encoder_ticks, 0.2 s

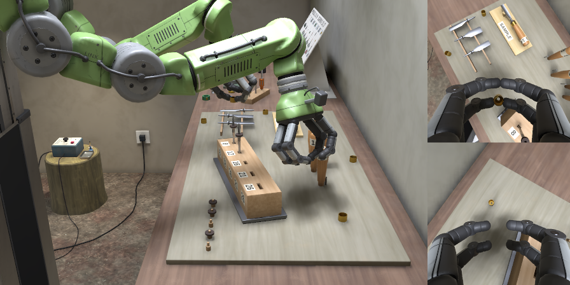R joints -25 15 39 47 115 120 -53, 596 -66 110, 22 -34 -91, -83 -55 1, 23, tips 18 -19 130, 18 19 131, -18 19 131, -18 -20 130. L joints -3 -32 60 89 110 133 -84, 442 266 150, 20 33 -92, 86 -51 0, 0, tips 18 8 130, 18 -4 130, -18 -14 130, -18 14 130. Torso joints 802. Base. Camera 472 -993 535, -7 92 -38, 100 6 -3
1761,2224,2488,2584,3355,3417,1441,23,18,-19,130,18,19,131,-18,19,131,-18,-20,130,2016,1685,2730,3066,3305,3560,1087,0,18,8,130,18,-4,130,-18,-14,130,-18,14,130,802,0,0,2048

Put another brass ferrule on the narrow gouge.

1821,2293,2399,2549,3432,3294,1467,24,18,-20,131,18,20,131,-18,20,131,-18,-19,130,1945,1709,2752,3037,3285,3573,1060,0,18,7,129,18,-2,129,-18,-11,129,-18,11,129,802,0,0,2048
